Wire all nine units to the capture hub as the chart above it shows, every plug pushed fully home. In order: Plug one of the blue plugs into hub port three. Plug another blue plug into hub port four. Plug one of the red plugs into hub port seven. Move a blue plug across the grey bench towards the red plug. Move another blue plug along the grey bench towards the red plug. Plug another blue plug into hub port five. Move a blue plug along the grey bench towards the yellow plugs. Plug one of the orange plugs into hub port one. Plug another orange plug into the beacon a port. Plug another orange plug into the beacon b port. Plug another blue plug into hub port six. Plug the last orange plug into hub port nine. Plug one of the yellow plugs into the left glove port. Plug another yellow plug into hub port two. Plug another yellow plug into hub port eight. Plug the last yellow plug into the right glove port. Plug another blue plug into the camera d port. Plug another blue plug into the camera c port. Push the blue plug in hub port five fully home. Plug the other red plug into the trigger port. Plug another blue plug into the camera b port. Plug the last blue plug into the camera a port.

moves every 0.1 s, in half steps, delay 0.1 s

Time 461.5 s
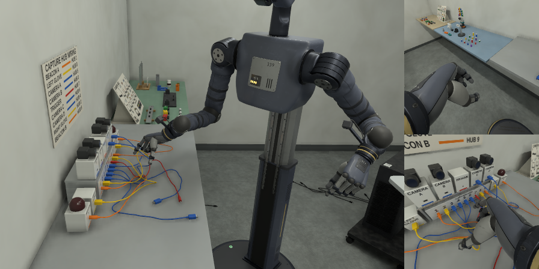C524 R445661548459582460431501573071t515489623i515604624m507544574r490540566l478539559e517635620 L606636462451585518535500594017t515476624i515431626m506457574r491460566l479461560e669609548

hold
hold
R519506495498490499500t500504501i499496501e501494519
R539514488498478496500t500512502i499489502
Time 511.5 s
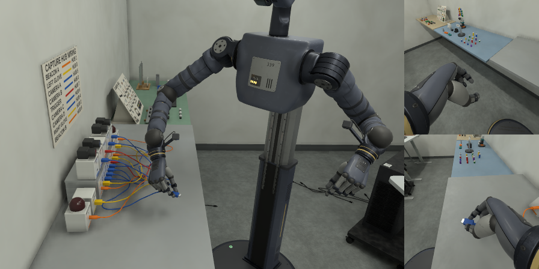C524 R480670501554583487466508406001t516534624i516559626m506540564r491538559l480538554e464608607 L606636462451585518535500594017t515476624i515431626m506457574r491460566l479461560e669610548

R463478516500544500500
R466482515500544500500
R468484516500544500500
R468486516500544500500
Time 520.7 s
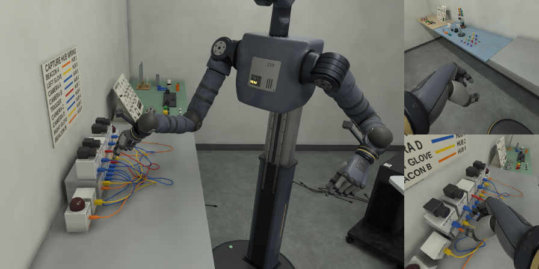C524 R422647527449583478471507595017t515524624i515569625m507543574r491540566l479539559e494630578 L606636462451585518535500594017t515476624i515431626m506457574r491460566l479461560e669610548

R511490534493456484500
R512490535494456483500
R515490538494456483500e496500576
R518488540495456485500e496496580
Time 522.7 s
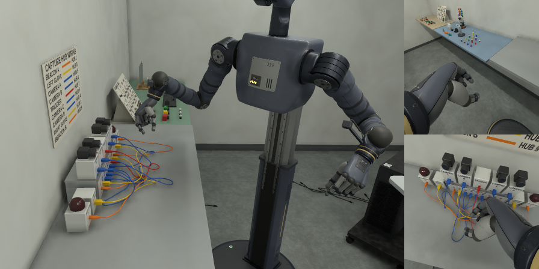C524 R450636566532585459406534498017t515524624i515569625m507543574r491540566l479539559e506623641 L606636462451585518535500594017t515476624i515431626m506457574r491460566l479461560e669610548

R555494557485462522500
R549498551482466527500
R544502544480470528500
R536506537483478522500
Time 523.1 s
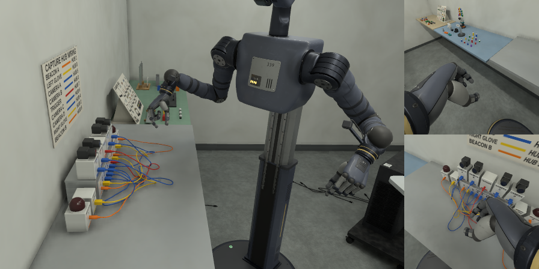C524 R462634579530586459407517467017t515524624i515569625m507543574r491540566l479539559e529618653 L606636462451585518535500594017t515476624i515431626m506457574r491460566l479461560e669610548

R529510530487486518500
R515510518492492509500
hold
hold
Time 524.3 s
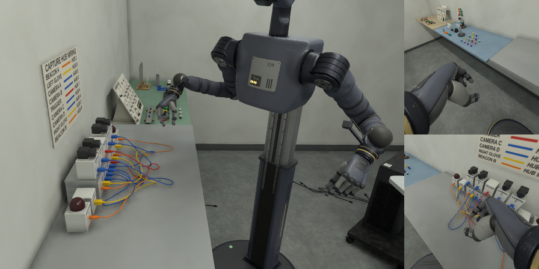C524 R468636585524585453411500455017t515524624i515569625m507543574r491540566l479539559e547614654 L606636462451585518535500594017t515476624i515431626m506457574r491460566l479461560e669610548

hold
hold
hold
hold
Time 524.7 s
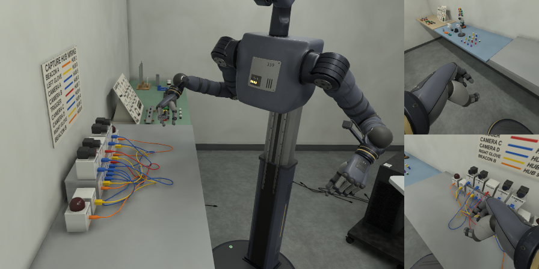C524 R468636585524585453411500455017t515524624i515569625m507543574r491540566l479539559e547614654 L606636462451585518535500594017t515476624i515431626m506457574r491460566l479461560e669610548

hold
hold
hold
hold
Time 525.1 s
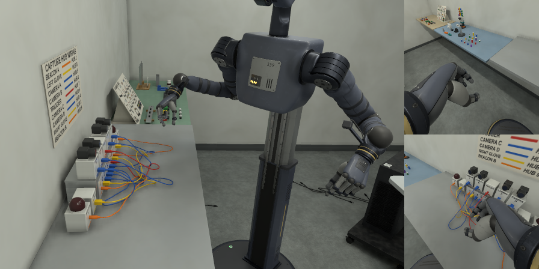C524 R468636585524585453411500455017t515524624i515569625m507543574r491540566l479539559e547614654 L606636462451585518535500594017t515476624i515431626m506457574r491460566l479461560e669610548

done
